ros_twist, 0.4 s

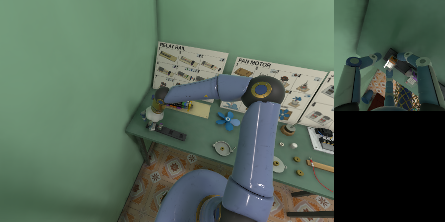R 365 405 41, -1 33 -94, -2 -94 -33, 42, tips 0 -29 146, 25 14 146, -25 15 147. Base. Head 20 53. Camera 10 177 687, 57 21 -80, 35 -94 0

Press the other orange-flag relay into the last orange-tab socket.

twist: {linear: {x: 0.000, y: 0.000, z: 0.000}, angular: {x: 0.00, y: 0.00, z: 0.00}}
gripper: {position: 0.029}
thumb: {thumb_x: 0.000, thumb_y: 0.018, thumb_z: 0.000}
index: {index_x: -0.013, index_y: -0.009, index_z: 0.000}
middle: {middle_x: 0.016, middle_y: -0.010, middle_z: 0.000}
cmd_vel: {linear: {x: 0.000, y: 0.000}, angular: {z: 0.000}}
head: {pan: 0.00, tilt: 0.00}
